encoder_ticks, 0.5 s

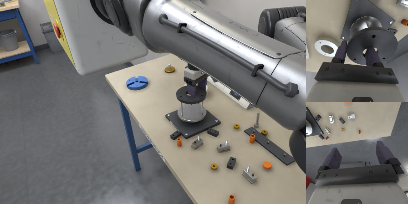R joints 11 82 -27 144 73 -87 57, 283 -348 339, 0 0 -100, 0 -100 0, 94. L joints 52 23 -95 107 51 -83 12, 354 34 144, 0 1 -100, -97 -25 0, 51. Torso joints 598. Base. Camera -140 -662 698, 32 75 -58, 88 -46 -11
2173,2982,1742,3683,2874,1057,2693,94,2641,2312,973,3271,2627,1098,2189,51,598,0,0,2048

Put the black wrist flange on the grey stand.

2173,2982,1742,3683,2874,1056,2693,94,2633,2312,971,3255,2622,1113,2180,41,599,0,0,2048
